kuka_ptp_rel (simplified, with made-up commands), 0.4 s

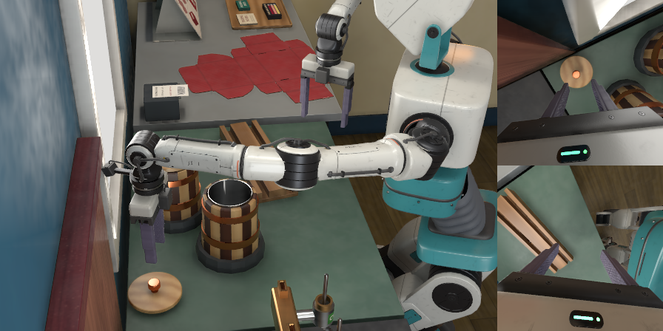R joints 135 23 -112 116 -52 73 -1, 329 -61 201, 0 0 -100, -99 16 1, 105. L joints 107 46 -116 42 108 -90 4, 563 508 140, -1 0 -100, 19 -98 0, 56. Torso joints 272. Base. Camera 9 1475 1130, 27 -77 -57, -94 -33 0

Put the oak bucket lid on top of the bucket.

R: PTP_REL {A1 -0.04, A2 -0.01, A3 -0.05, A4 0.05, A5 -0.07, A6 -0.08, A7 0.04}
L: PTP_REL {A1 -6.85, A2 -1.23, A3 -1.19, A4 -3.87, A5 2.43, A6 6.23, A7 -2.78}
